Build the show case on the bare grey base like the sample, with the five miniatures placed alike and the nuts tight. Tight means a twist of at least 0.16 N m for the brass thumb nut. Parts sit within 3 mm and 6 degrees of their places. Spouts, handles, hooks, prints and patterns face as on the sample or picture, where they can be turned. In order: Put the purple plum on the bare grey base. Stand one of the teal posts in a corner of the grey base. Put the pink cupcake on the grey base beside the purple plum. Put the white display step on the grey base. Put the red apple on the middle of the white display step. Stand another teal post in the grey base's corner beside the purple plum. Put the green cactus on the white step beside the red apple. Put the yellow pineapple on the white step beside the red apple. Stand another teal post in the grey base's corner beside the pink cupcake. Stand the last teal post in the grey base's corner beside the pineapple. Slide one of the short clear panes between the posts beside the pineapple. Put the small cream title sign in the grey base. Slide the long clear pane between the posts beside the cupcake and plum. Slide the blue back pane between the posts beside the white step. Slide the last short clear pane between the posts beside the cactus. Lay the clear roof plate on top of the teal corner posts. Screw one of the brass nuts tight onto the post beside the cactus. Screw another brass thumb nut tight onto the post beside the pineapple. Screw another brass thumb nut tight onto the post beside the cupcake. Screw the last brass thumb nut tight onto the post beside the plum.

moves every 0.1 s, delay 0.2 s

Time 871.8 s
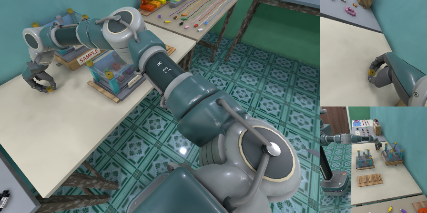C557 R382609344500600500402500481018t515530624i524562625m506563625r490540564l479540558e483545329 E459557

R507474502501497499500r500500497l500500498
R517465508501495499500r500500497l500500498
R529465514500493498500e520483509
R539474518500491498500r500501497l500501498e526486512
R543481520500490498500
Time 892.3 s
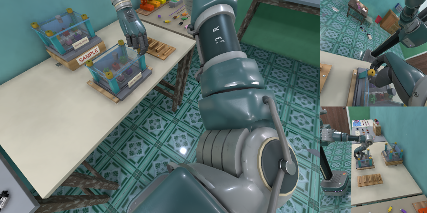C557 R481582373500600500552500415019t514530624i523563625m506564625r490540565l479540558e523522339 E459557

R500499497500549500500t502511497i499494499m500495499r500500497l500500498
R500500497500553500500t502511497r500500497l500500498e544514501
R500500498500554500500l500500498
R500500498500554500500t503510498i499495499r500501497l500501498e552513493
R499499498500554500500t503509498i499496499m499496499l500501498
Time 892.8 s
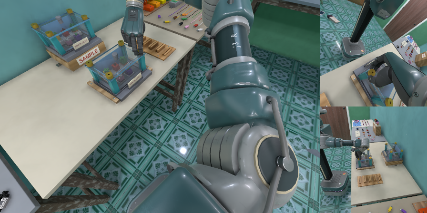C557 R480583373500600500477500403018t514530624i524562625m507563625r490540560l479540554e540530341 E459557

R499499498500554501500t503508498m499497499
R499500498501554501500t502507498i500497499r500501499l500501499
R499500498501551500500t502506498m500499499e539504482
R499500498500548500500t502505499i500497499l500500501
R499500498500545501500t502506499m500498499r499501501
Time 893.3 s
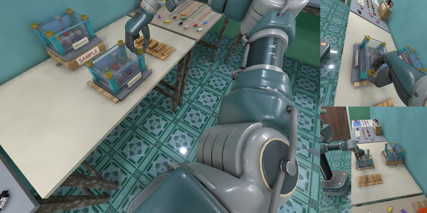C557 R480583373501600500406500467018t514530624i523562625m506563625r490541557l478541552e567535334 E459557

R499500498500543501500t502509498i499496499m500497499r499501500
R499499498501542500500t502511497m500496499l500500499
R499499499501542499500r500501499e502506500
R500499499500543500500t503510498
R500500500500546500500t503509498m500497499r500500499e486502509
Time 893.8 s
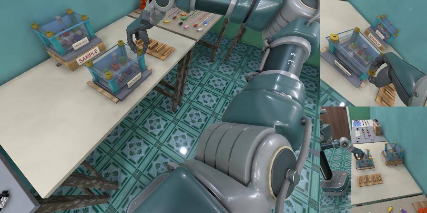C557 R480583373500600499412500548018t514530624i524562625m506563624r490542557l478541552e577536329 E459557

R499499500500551499500t503508498r500500499
R500499500500554499500t502507498
R500499499501554499500m500498499e459479515
R500499499500554499500t502506498i499497499r500500501
R500499499500554499500t502506499l501500501e450477511
